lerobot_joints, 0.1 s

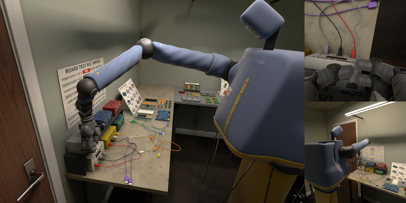R joints 103 2 -121 71 -66 25 70, 867 86 152, -8 0 -100, 0 100 0, 2, tips 0 -14 160, 15 10 160, -15 11 160. Torso joints 796. Base. Camera 531 771 739, 4 -92 -38, -100 -6 5
{"j1.pos": 102.5, "j2.pos": 2.5, "j3.pos": -121.1, "j4.pos": 71.4, "j5.pos": -65.9, "j6.pos": 25.2, "j7.pos": 69.8, "grip.pos": 1, "thumb_x.pos": 0.0, "thumb_y.pos": -14.2, "thumb_z.pos": 159.6, "index_x.pos": 15.2, "index_y.pos": 9.5, "index_z.pos": 160.2, "middle_x.pos": -15.2, "middle_y.pos": 11.3, "middle_z.pos": 159.5, "t1.pos": 796.0, "forward.pos": 0.0, "left.pos": 0.0, "turn_left.pos": 0.0}

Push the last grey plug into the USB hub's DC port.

{"j1.pos": 102.4, "j2.pos": 2.2, "j3.pos": -121.3, "j4.pos": 70.6, "j5.pos": -65.9, "j6.pos": 25.3, "j7.pos": 69.4, "grip.pos": 0, "thumb_x.pos": 0.0, "thumb_y.pos": 3.8, "thumb_z.pos": 147.5, "index_x.pos": 15.2, "index_y.pos": -4.5, "index_z.pos": 152.2, "middle_x.pos": -15.2, "middle_y.pos": -2.7, "middle_z.pos": 152.5, "t1.pos": 795.9, "forward.pos": 0.0, "left.pos": 0.0, "turn_left.pos": 0.0}
